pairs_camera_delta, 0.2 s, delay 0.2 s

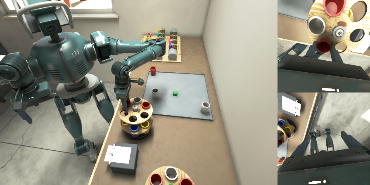R -349 79 593, 6 72 69, -88 36 -30, 110. L -65 53 813, 6 72 69, -18 69 -70, 44. Base. Camera 777, -6 -72 -69

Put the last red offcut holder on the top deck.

L: position x=+0 y=-3 z=-2 grip=+15 | base forward=+0 left=+0 turn_left=+0.0
